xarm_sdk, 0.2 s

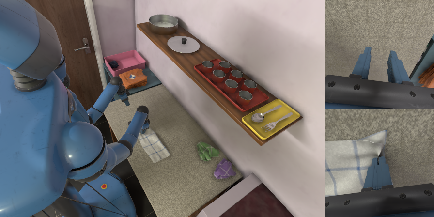R 465 148 22, 0 -1 -100, -1 100 -1, 2. L 454 377 123, 25 0 -97, 16 99 5, 35. Base. Camera 106 -534 1147, 40 53 -75, 84 -53 7
right.set_servo_cartesian([465.0, 148.1, 21.7, -179.5, -0.1, -179.6])
right.set_gripper_position(17)
left.set_servo_cartesian([453.8, 377.5, 122.9, 177.3, 14.5, 170.0])
left.set_gripper_position(316)
base.move(0.0, 0.0, 0.0)

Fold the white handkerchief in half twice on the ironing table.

right.set_servo_cartesian([464.9, 150.4, 22.4, -179.6, 0.0, -179.5])
right.set_gripper_position(379)
left.set_servo_cartesian([453.7, 377.3, 122.6, 177.3, 14.5, 170.0])
base.move(0.0, -0.1, 0.0)
